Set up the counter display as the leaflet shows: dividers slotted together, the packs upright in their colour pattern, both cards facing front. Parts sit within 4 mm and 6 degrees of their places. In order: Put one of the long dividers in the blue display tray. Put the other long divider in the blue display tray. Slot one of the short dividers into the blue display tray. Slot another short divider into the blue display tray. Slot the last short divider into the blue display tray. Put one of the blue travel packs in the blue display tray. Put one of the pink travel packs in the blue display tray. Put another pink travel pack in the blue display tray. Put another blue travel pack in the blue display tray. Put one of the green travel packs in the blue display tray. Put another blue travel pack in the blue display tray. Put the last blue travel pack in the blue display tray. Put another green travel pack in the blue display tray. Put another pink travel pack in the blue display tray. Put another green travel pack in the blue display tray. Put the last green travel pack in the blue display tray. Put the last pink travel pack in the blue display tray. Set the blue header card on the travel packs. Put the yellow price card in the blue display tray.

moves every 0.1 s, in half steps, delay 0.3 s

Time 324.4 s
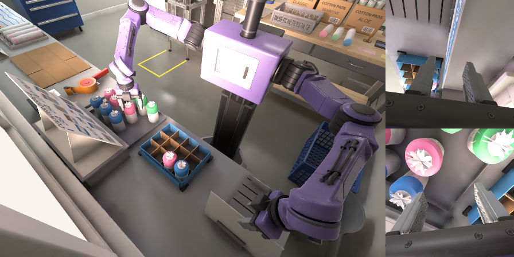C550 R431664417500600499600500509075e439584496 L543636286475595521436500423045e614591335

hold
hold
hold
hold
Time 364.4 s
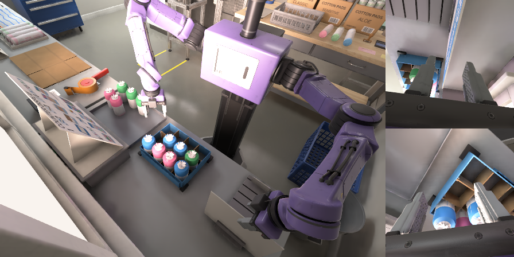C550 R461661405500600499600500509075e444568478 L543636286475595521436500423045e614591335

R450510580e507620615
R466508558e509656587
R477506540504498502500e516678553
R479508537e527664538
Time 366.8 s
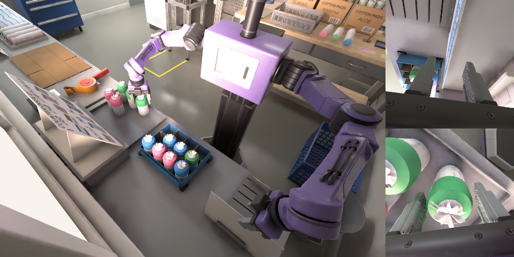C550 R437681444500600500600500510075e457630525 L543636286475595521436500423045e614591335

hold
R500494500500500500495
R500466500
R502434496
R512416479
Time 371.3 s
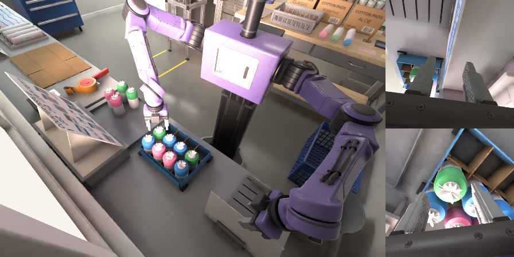C550 R467667388500600500600500509067e446571459 L543636286475595521436500423045e614591335

R408512579e481536595
R410512579e487538593
R410510577e491544590
R408512577e495550586
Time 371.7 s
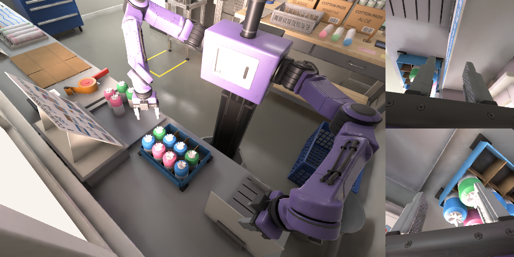C550 R456660397500600499600500509075e442572476 L543636286475594521436500423045e614591335

R406512579
R406512579
R408512579
R408512577
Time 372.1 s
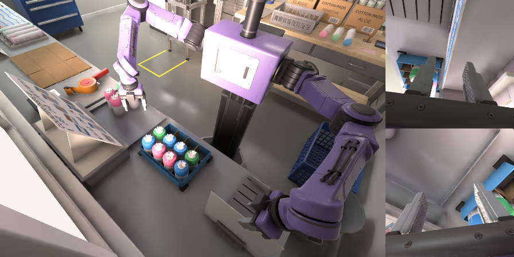C550 R436662413500600499600500509075e440581494 L543636286475594521436500423045e614591335

R408512577
R410512575
R425512566
R442510552
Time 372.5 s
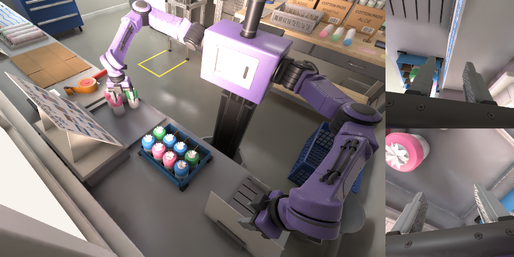C550 R419664428501600499600500509075e441591507 L543636286475595521436500423045e614591335

R465506531
hold
hold
hold
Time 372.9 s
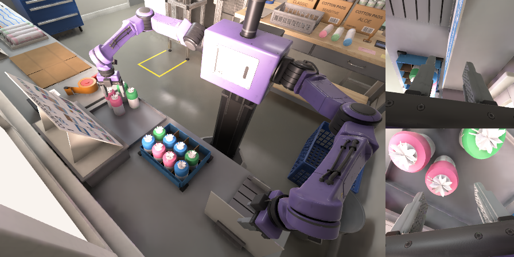C550 R406665439501600499600499509075e444600514 L543636286475595521436500423045e614591335

hold
R498526500
R498552500
R498566500
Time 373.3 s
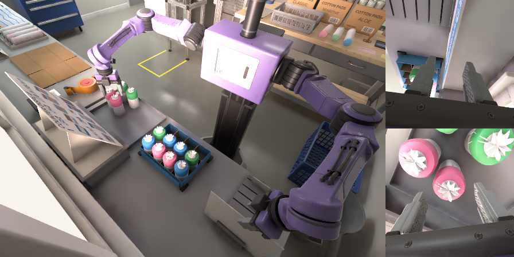C550 R403666442500600500600500509075e444600514 L543636286475595521436500423045e614591335

R498562500e491496483
R500548500
R500534500
R500518500
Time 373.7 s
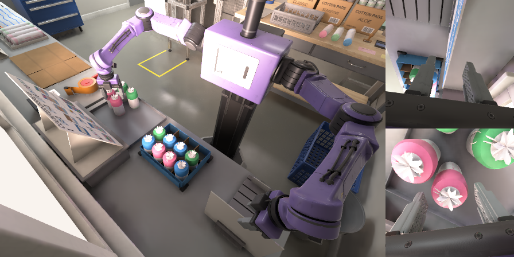C550 R402673442500600500600500509075e443599512 L543636286475595521436500423045e614591335

hold
hold
R500500500500500500481
hold
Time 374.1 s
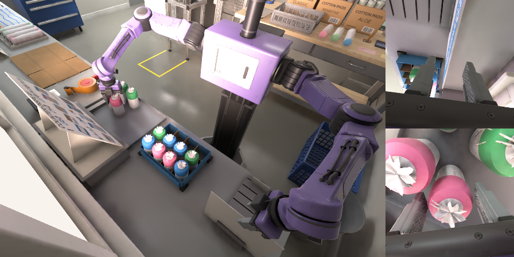C550 R402681442500600500600500509075e442598510 L543636286475595521436500423045e614591335

hold
hold
R500494500
R500460500500500500495
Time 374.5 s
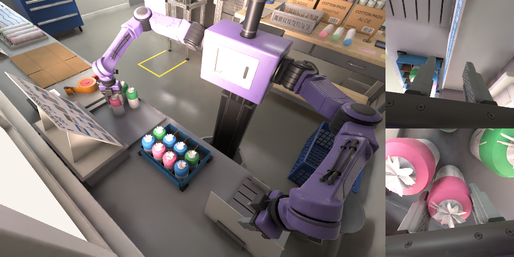C550 R402681442500600500600500509060e442598510 L543636286475595521436500423045e614591335

R502422500
R504392498
R515384493
R542404473
R574432453
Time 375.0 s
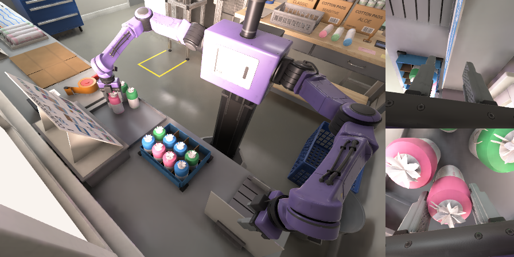C550 R402674442500600500600500509060e443599513 L543636286475595521436500423045e614591335

R597458437
R606468432
R609474432e491442459
R609476432e493438455
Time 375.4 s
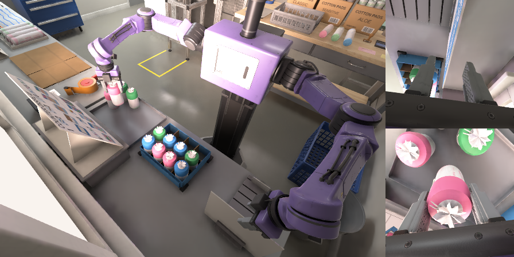C550 R409657437500600500600500509060e444598514 L543636287475595521436500423045e614591335

R609476432e496432444
R608476430e499430434
R610476430e504430428
R610476430e508434420
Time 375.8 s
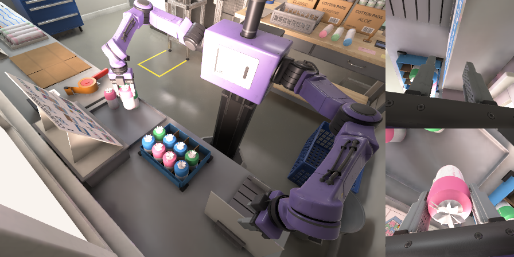C550 R429651425499600501600501509060e442587507 L543636286475595521436500423045e614591335

R609476432e514436417
R609476432e521440411
R610474430e527444410
R610476430e533450406
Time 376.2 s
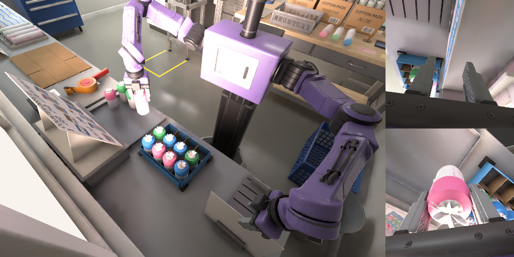C550 R446647413499600501600501509060e443574493 L543636286475595521436500423045e614591335

R610476430e539456407
R610476430e545460407
R610474430e551466410
R610474430e557472412
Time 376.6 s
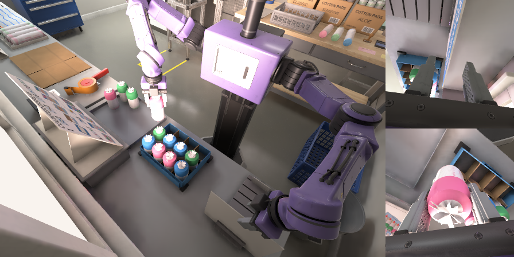C550 R469642399499600501600501509060e448562476 L543636286475595521436500423045e614591335

R610476430e563478415
R610476430e567484417
R608480432e568490421
R601486438e566496425
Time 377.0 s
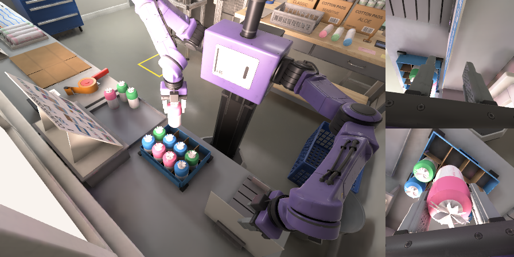C550 R487638387499600501600500509060e457555458 L543636286475595521436500423045e614591335

R582508450e553506436
R559534462e538516447
R534558479e519524457
R515570489e507526466
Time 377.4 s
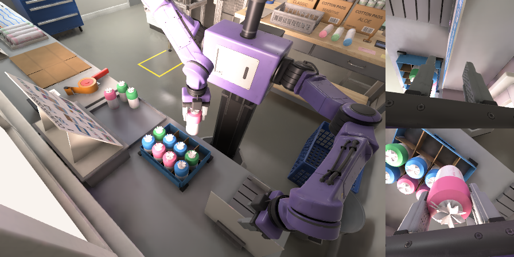C550 R509634373500600501600500509060e470553443 L543636286475595521436500423045e614591335

R504572496e500526474
R502564500e500522478
R500540502e499514488
hold
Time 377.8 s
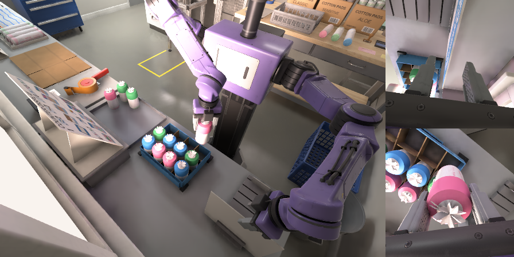C550 R517643368500600501600500509060e475557434 L543636286475595521436500423045e614591335

R500502500
hold
hold
R500532500
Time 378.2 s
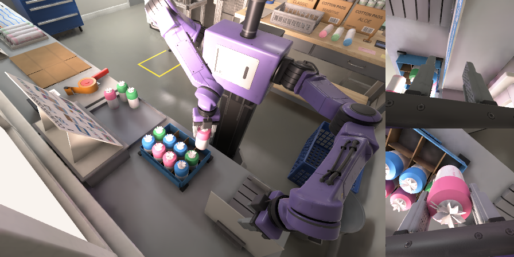C550 R517651368500600500600500509060e475560431 L543636286475595521436500423045e614591335

R500566500
R500596500e503540466
R500602498e505546462
R500600500e505548464
